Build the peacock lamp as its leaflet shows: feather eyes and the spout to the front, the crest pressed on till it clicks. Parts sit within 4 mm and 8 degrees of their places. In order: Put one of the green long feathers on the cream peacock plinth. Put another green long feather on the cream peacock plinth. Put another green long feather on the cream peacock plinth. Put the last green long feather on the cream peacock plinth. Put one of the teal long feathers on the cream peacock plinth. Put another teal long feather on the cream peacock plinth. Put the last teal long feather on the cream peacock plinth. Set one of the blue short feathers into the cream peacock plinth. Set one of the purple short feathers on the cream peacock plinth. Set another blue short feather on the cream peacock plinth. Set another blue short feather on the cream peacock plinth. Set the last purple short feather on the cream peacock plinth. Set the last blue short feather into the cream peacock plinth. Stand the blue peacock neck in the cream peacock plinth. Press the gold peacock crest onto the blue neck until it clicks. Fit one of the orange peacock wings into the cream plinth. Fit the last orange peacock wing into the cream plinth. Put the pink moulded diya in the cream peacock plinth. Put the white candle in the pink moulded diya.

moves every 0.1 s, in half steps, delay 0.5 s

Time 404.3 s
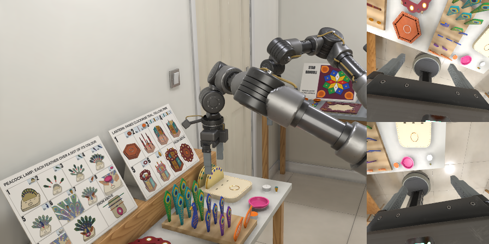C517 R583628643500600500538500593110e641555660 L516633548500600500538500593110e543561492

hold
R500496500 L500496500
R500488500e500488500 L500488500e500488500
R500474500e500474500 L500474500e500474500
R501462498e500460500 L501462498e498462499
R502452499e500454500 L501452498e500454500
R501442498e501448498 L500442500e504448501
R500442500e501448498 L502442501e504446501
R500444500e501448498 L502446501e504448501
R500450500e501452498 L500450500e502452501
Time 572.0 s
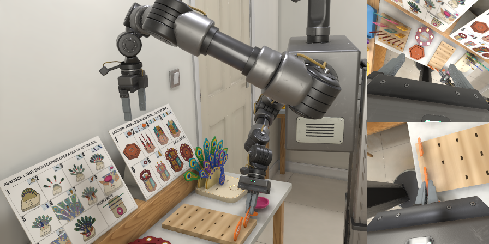C517 R548696578473584452413500550004e583623673 L457587550500600500527500596110e490515498

R500454556
R497468589502504499500
R498482608
R497492618502504499500e553422559
R497498622e558422552
R496502620500504500500e556428544
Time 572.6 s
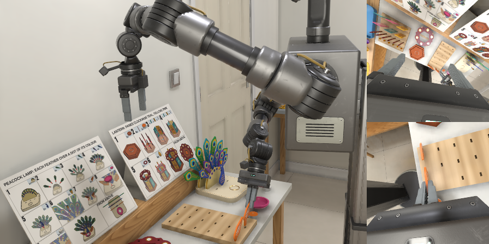C517 R548687583473584453414500551004e583617678 L457588550500600500527500596110e490515498

R494504621502504499500
R494506621502506499500
R495506622
R495506622502504501500
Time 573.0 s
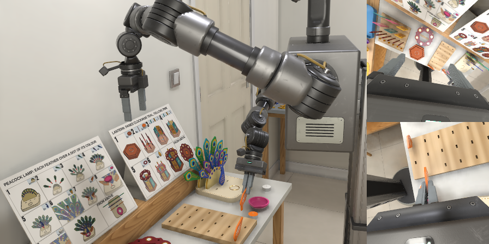C517 R547685602472585455415500552004e593602690 L457587550500600500527500596110e490515498

R494504619502504499500
R496504620502504499500
R496504620502504499500
R497504618502504499500
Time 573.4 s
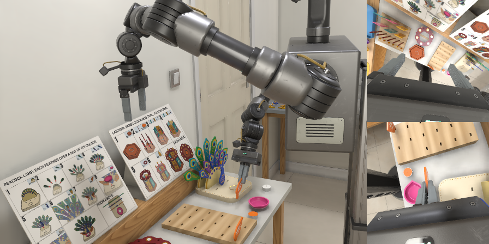C517 R546686628472585456416500555004e603591695 L457587550500600500527500596110e490515498

R498504608502504499500
R497504587
R498502564
R499500533
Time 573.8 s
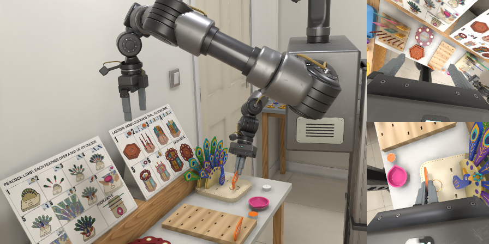C517 R546686649471586458418500557004e609584697 L457587550500600500527500596110e490515498

hold
R500500500
R501500498500502500500
hold
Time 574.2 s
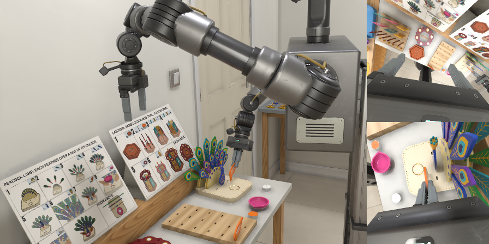C517 R545687668471586459419500558004e610582698 L457587550500600500527500596110e490515498

hold
hold
hold
hold
